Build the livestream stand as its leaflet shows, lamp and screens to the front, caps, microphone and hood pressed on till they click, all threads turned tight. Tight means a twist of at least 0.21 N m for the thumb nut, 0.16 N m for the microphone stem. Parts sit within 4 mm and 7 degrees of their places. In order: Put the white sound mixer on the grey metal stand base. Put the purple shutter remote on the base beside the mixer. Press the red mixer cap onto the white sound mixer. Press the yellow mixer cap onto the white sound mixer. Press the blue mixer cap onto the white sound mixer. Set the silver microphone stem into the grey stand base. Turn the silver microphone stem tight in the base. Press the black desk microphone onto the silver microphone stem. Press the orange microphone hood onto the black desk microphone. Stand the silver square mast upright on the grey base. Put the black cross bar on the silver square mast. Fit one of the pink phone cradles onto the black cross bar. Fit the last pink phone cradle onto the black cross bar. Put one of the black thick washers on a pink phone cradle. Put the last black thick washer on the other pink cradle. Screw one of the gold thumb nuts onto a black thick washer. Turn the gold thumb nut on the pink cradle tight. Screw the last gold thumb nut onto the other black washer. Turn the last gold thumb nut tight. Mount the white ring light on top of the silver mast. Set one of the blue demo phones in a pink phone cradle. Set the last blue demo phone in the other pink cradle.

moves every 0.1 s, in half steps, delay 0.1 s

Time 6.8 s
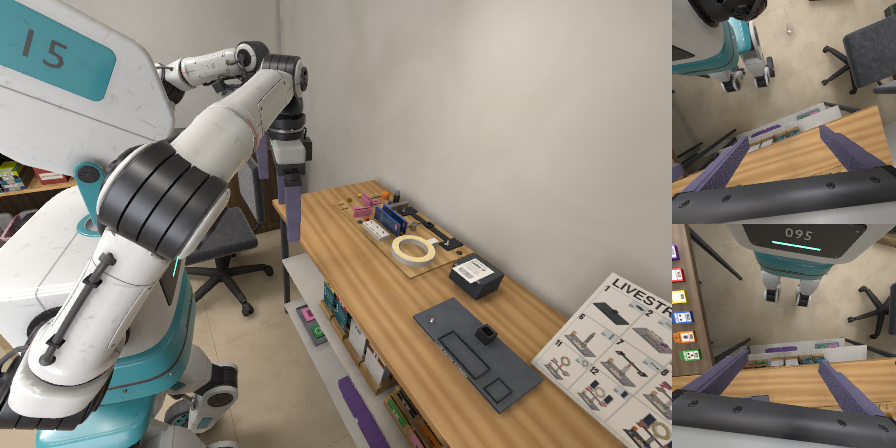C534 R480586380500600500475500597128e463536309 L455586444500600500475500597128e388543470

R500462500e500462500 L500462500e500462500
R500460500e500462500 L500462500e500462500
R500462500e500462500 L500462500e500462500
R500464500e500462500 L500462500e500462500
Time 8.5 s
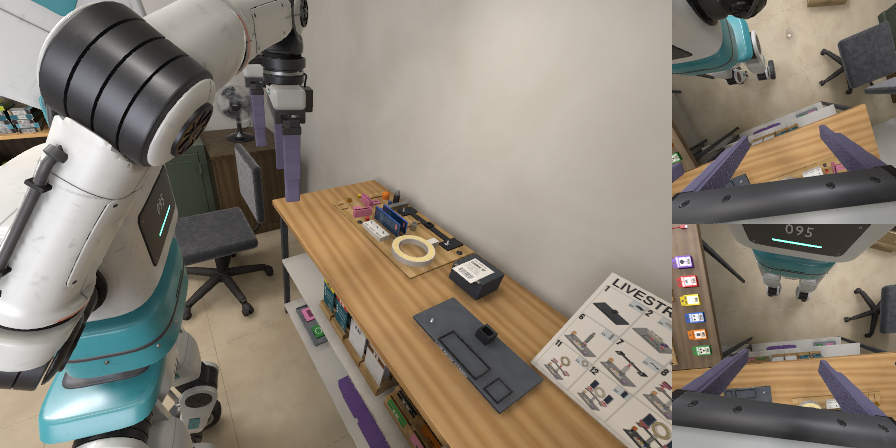C534 R480566380500600500475500597128e464513308 L455566444500600500475500597128e388520471

E402512
E376515
E359517
E352518
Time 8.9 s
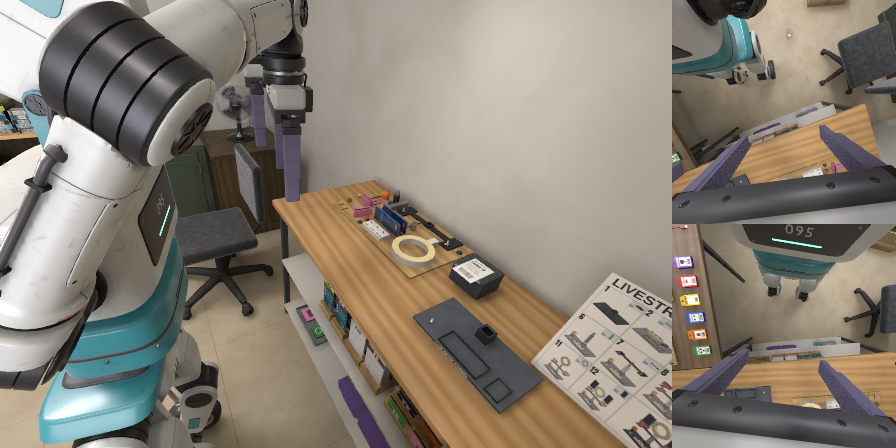C534 R480566380500600500475500597128e464513308 L455566444500600500475500597128e388520471

E356517
E371515
E395512
E427509
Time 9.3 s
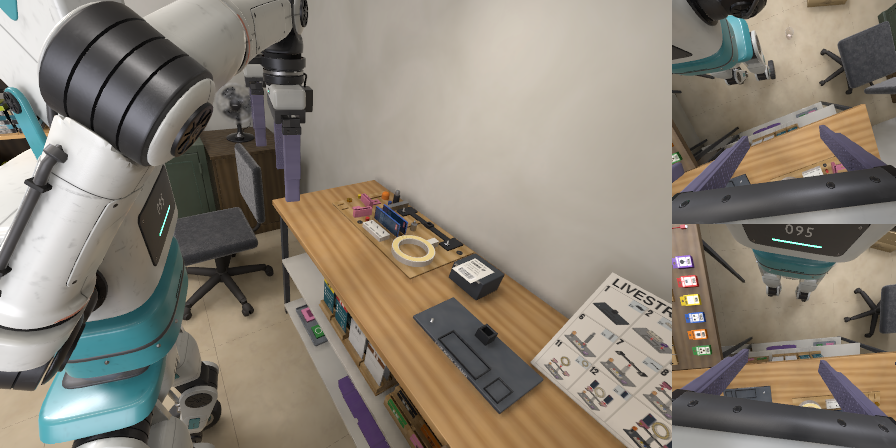C534 R480566380500600500475500597128e464513308 L455566444500600500475500597128e388520471

hold
hold
hold
hold
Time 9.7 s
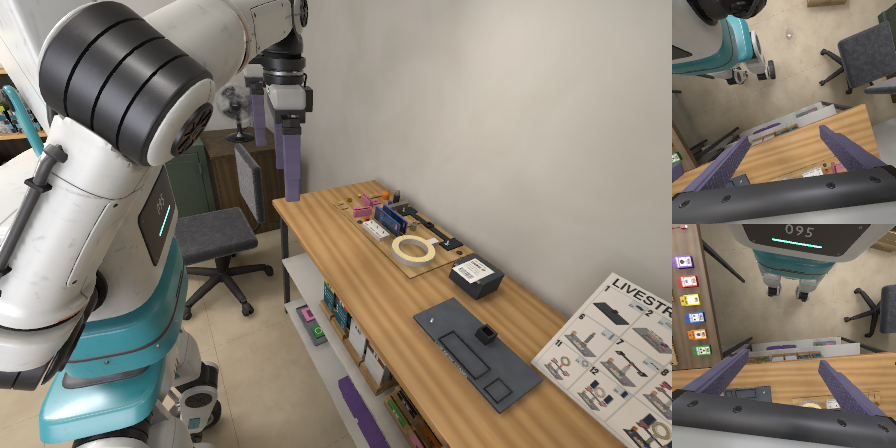C534 R480566380500600500475500597128e464513308 L455566444500600500475500597128e388520471

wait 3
B501500501
B503500506
B506500515
B511500524
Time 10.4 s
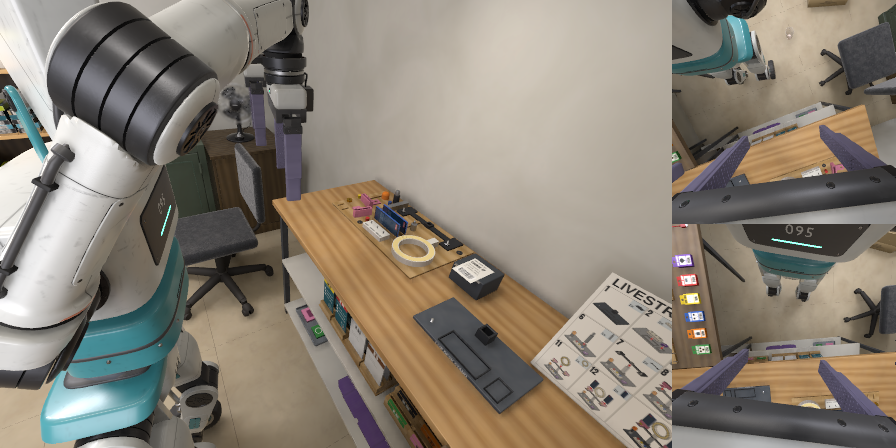C534 R481566381500600500473500596128e464513309 L454566445500600500473500596128e388520471

L500500503 B515500532
B518501540
R501500502 B521501548
B525501555
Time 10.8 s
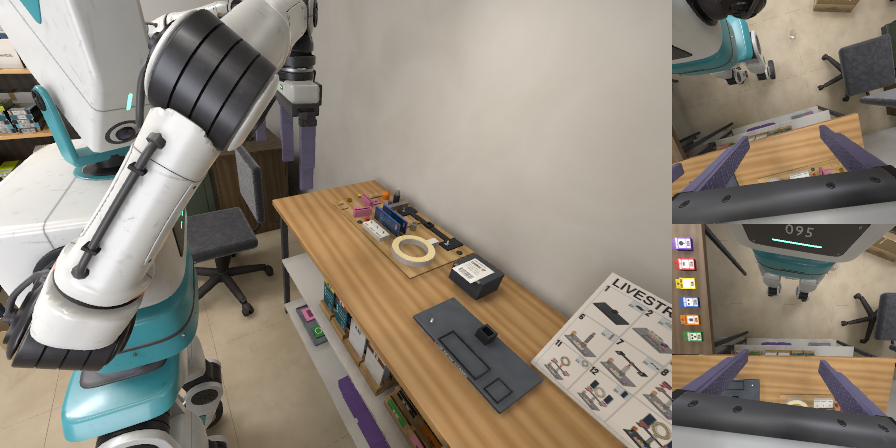C534 R484566393500600500463500593128e474513318 L451566454500600500463500593128e382520472

R499500503 B527502560
B529502565
B532502570
L498500501 B534502574
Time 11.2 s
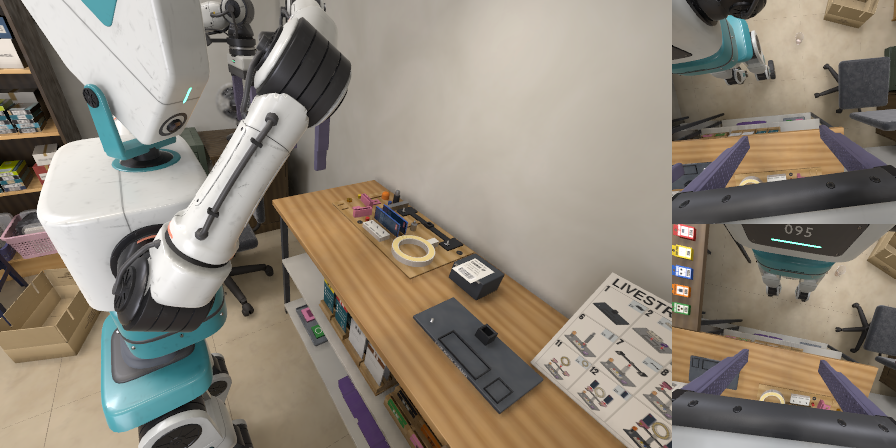C534 R486566415500600500446500584128e491513338 L442566468500600500446500584128e372520472

B534503577
B535503579
B535503580
L498500500 B535502579
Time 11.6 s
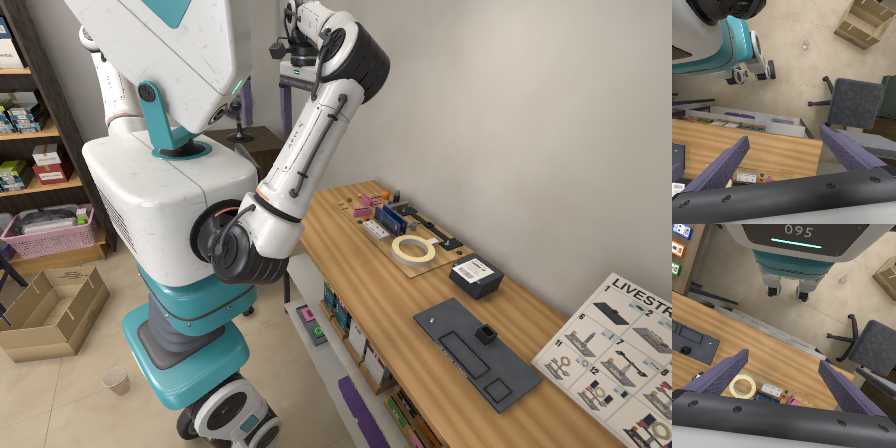C534 R484566442500600500427500568128e506513368 L428566483500600500427500568128e359520470

B535502578
B534502576
B533502573
B531502569
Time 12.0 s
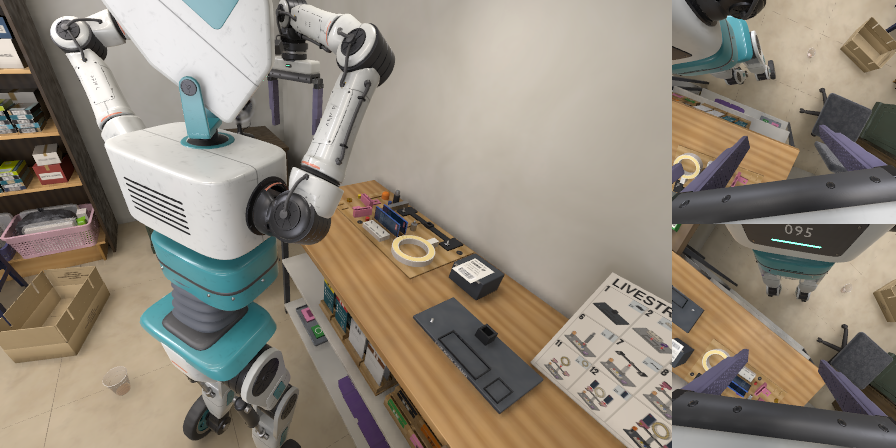C534 R475566468500600500413500549128e514513402 L410566494500600500413500549128e346520465

B529502564
B526502558
B523501552
B520501546
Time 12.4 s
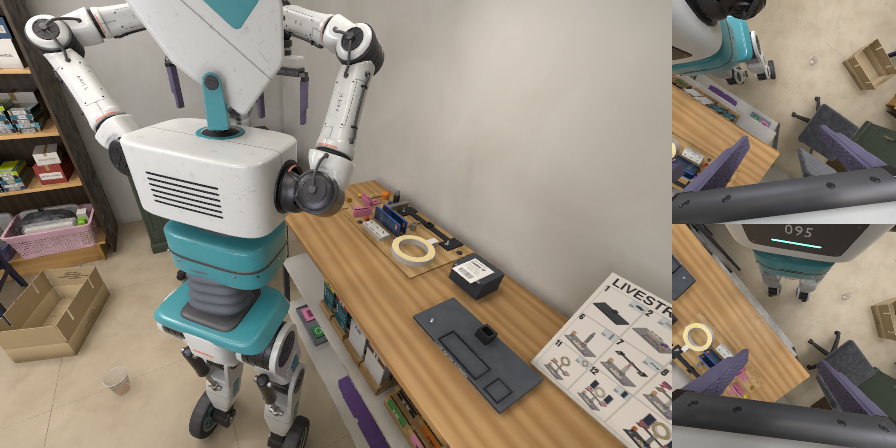C534 R463566486500600500405500531128e514513430 L395566499500600500405500531128e337520458

R501500498 L503500499 B517501538
B514500530
B510500521
R503500499 B506500513
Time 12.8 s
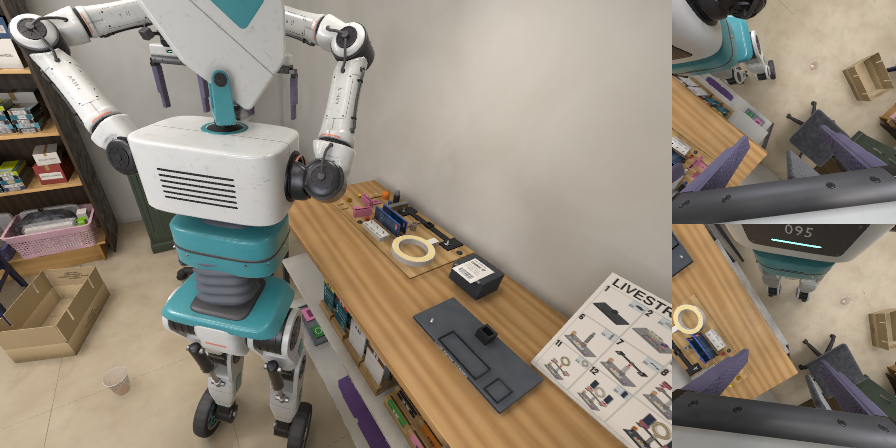C534 R454566495500600500402500520128e512513447 L386566501500600500402500520128e332520453

L503498499 B502500507
B500500513
B499500529
L496500500 B500500543
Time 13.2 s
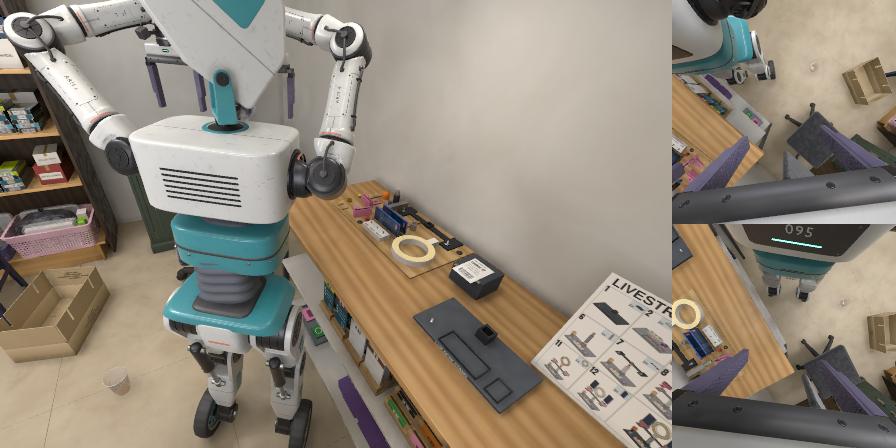C534 R451566497500600500401500516128e510513452 L382566500500600500401500516128e331520451

B500500547
B500500540
B500500524
hold
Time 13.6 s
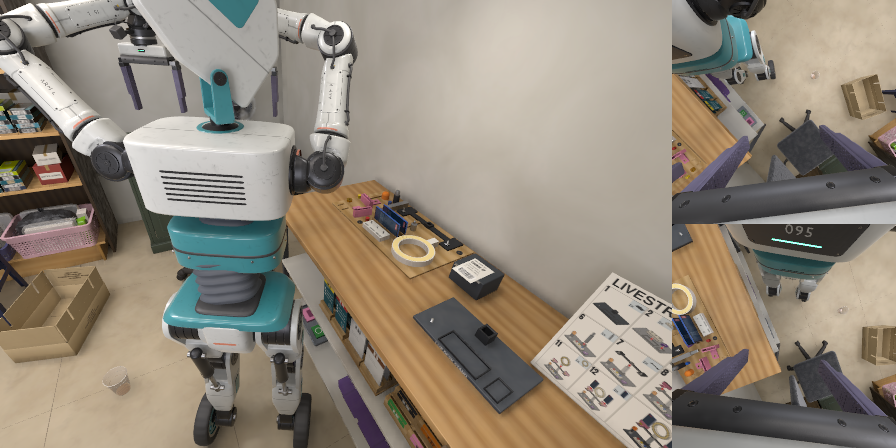C534 R439566498500600500400500503128e503513461 L370566492500600500400500503128e326520436

L504500501
hold
L500500500
hold
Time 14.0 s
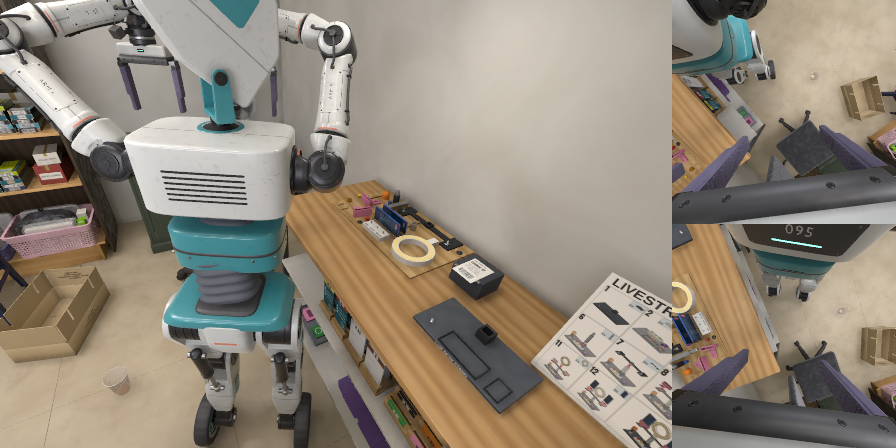C534 R439566498500600500400500503128e503513461 L370566492500600500400500503128e326520435

hold
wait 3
R500502500499500502500
R501506503497500505500
R501508506496500507500e516514515
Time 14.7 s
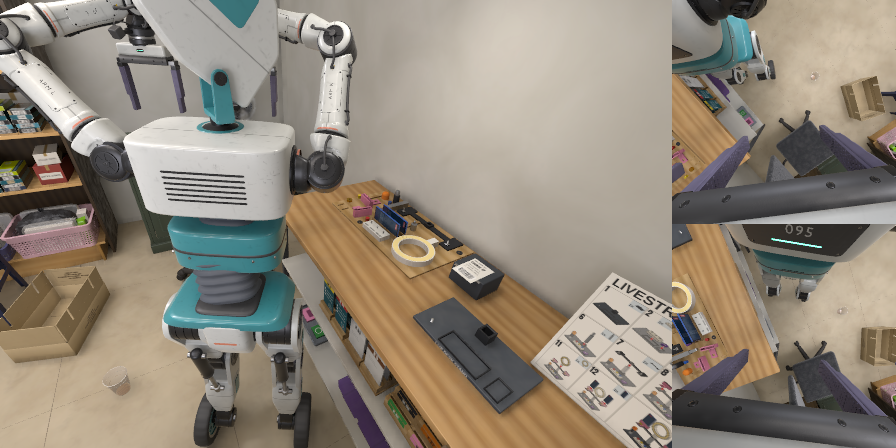C534 R439566498500600500400500503128e503513462 L370566492500600500400500503128e326520435

R501510506495500508500e520518520
R501512506493500510500e523522523
R503514507492500512500e530528524
R505518508490502515500e535532527
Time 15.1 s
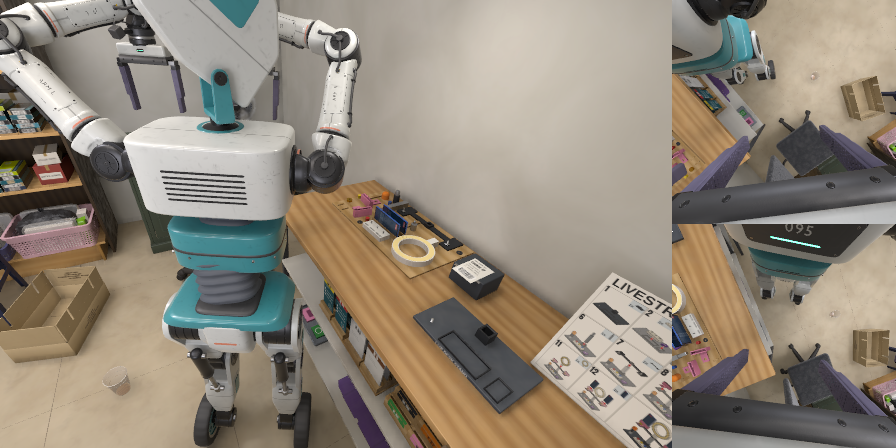C534 R439568499493600496400493503128e507517466 L370566492500600500400500503128e326520435

R507520512489504517500e539538528
R507520514488504518500e542544530
R510522514490504519500e547552531
R512524515489506521500e551558528
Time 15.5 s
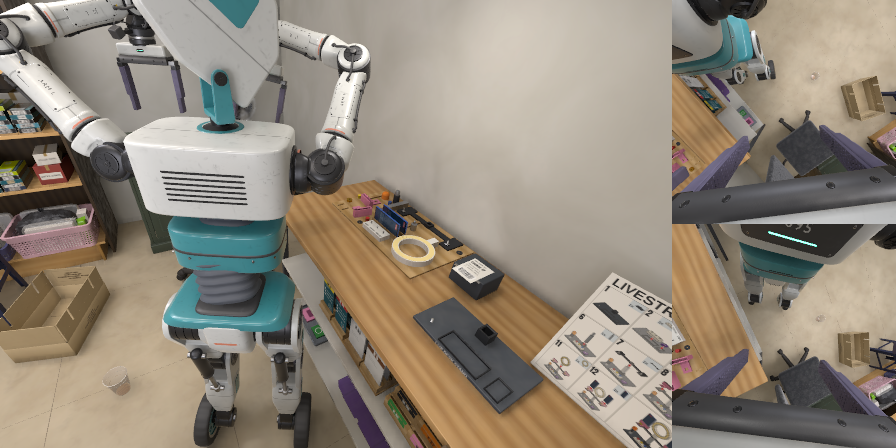C534 R440572501480597488402481506128e516526472 L370566492500600500400500503128e326520435

R517526518487510523500e553564525
R522528521487512523500e556570520
R525532524486514525500e558576514
R528536526486518525500e559580508
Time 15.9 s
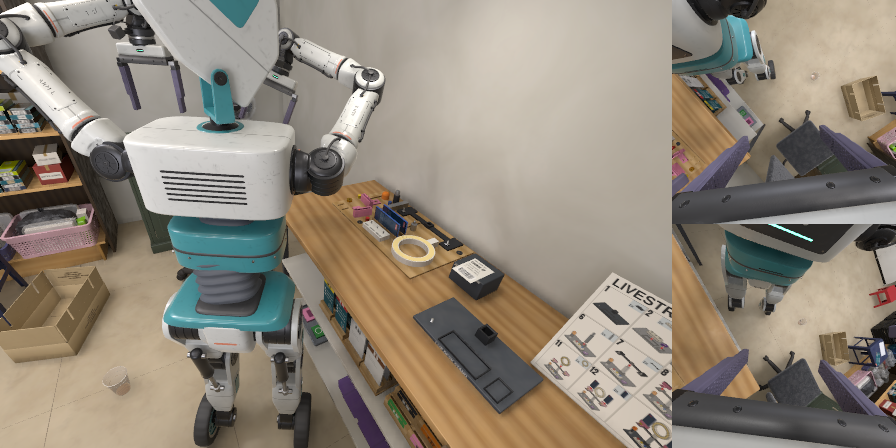C534 R444578505463591481407465515128e528540478 L370566492500600500400500503128e326520435

R537538527487520523500e560584499
R543542528489522521500e559584491
R551546528487526520500e561586480
R560550529487528520500e561584468
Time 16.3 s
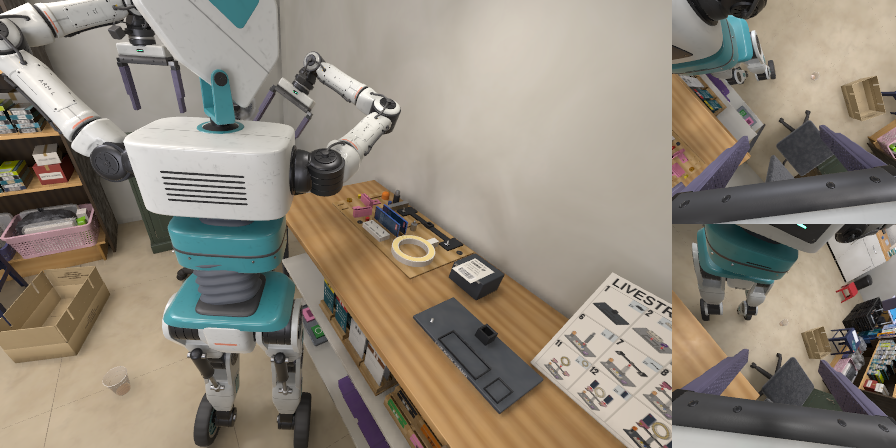C534 R452587511444580480419452533128e542558477 L370566492500600500400500503128e326520435

R568556528489530517500e563580455
R575560525490534512500e558574447 Le497498501
R581564522490536508500e556564436
R588570515490536505500e550562430
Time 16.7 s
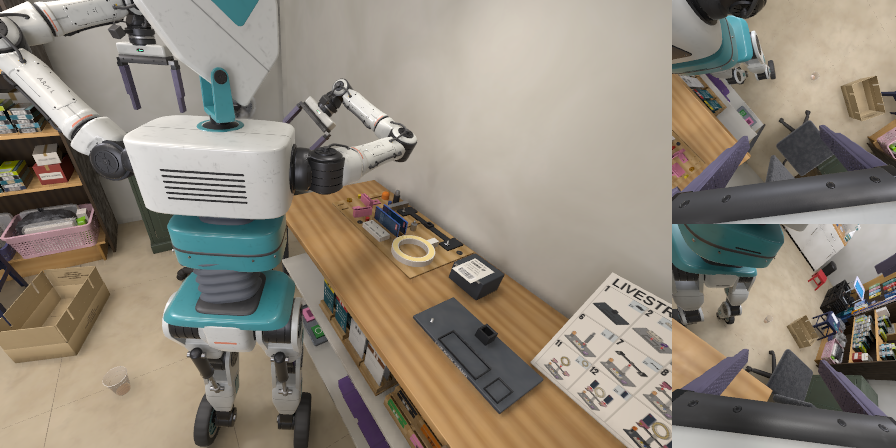C534 R467599518430570489437446555128e555576468 L370566492500600500400500503128e325520435

R595570508490536501500e548548424
R602570502492538497500e545532417
R604570494493538493500e541522412
R608566485492534487500e535508413
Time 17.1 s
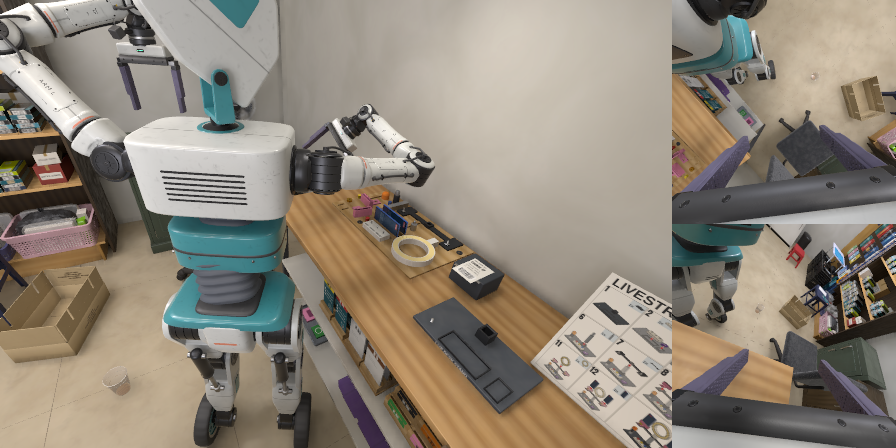C534 R488615520428569505457450575128e566587450 L370566492500600500400500503128e326520435

R610562479492532483500e529492419
R609556473493532478500e525484418
R607548468494528477500e519472427
R603542463493524474500e515456433
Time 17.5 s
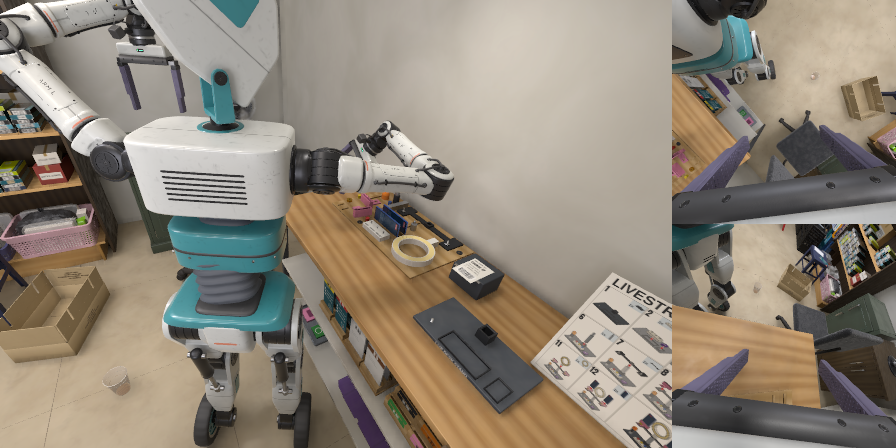C534 R513629515440578519473458587128e573586431 L370566492500600500400500503128e326520435

R597532461493520471500e510450442
R590524461494516470500e507448449
R582516463495514468500e502440461 Le502498501
R572510466495510468500e497436472
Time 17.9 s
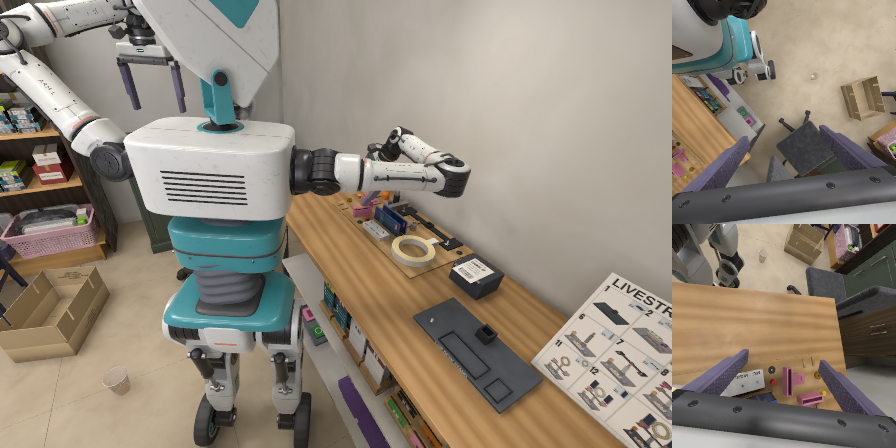C534 R535636507461589523479467592128e576575418 L370566492500600500400500503128e326520435

R567504467493504467500e493428481
R555498474495500468500e490432493
R543498478495498471500e487438501
R535496483494496472500e486440507
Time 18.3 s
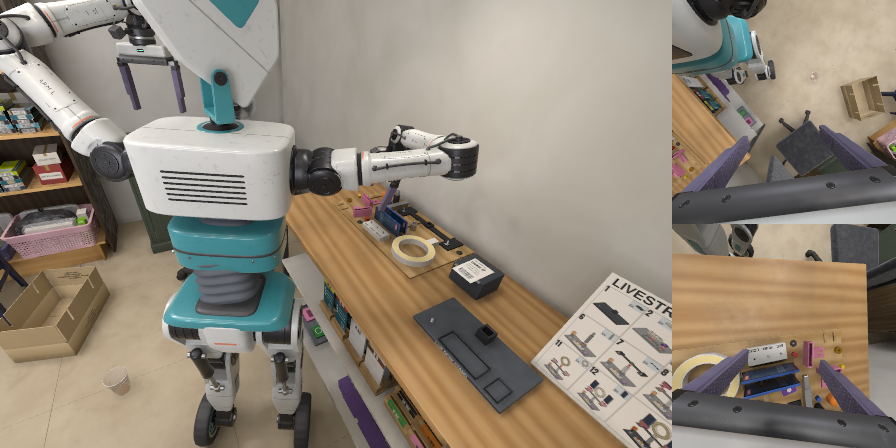C534 R549637500485597521476476594128e574560413 L370566492500600500400500503128e326520435

R527494489493494474500e484444518
R517494492495492475500e481448521
R512496496495490478500e481452521
R506496499495488482500e482458524
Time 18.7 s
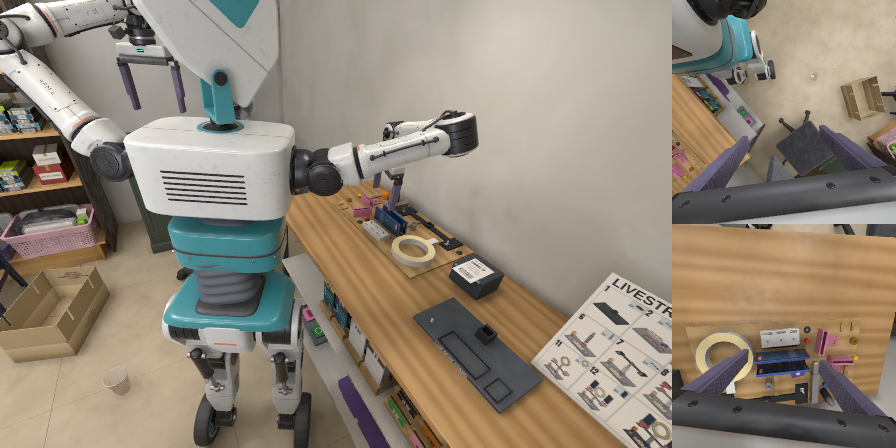C534 R555636497504599517468486594128e571548417 L370566492500600500400500503128e326520435

R500498500495488485500
R497500501497488486500e482472527
R496502502496490488500
R494502501497490491500e485476523
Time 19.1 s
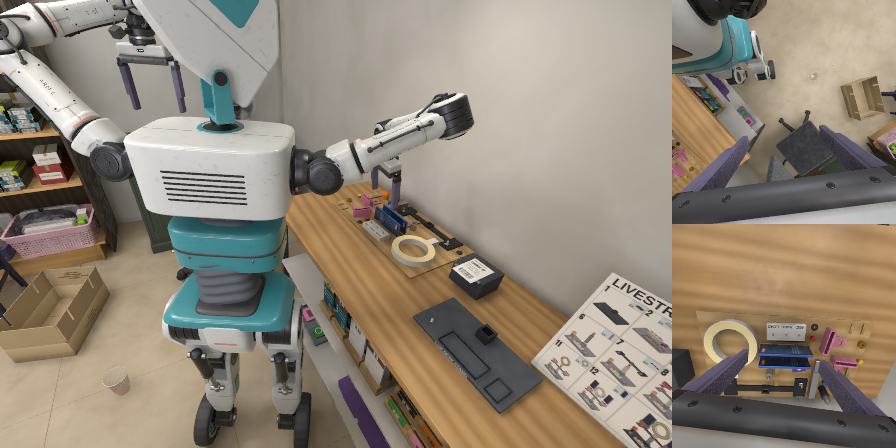C534 R556636497516598514458494591128e567540422 L370566492500600500400500503128e326520435

R493502500498492492500
R493502500497494493500
R494502501498494496500
R496502502499496497500
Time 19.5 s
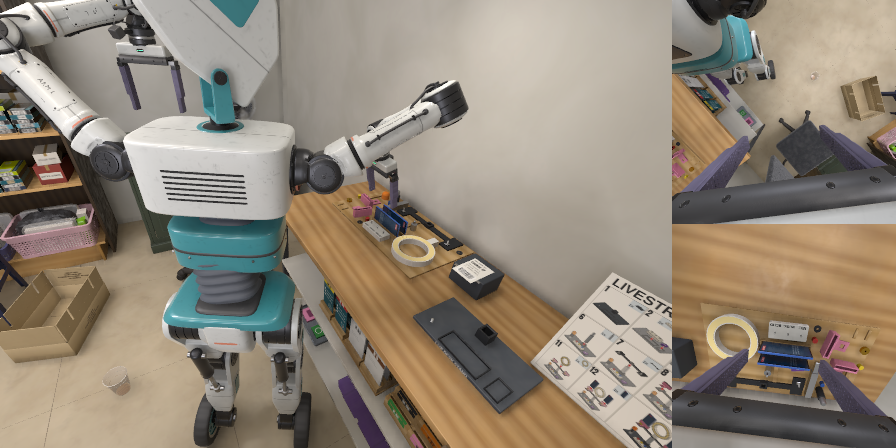C534 R554636497522597513452499588128e564535427 L370566492500600500400500503128e326520435

hold
hold
R500516500
R500536500
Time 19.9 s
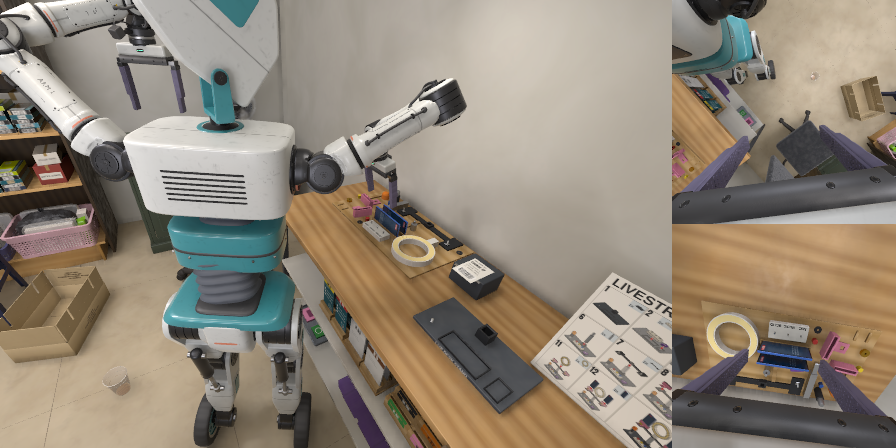C534 R554636498523597513451500587128e564535428 L370566492500600500400500503128e326520435

R499552497
R499558497500498500500
R498550499
R499534502
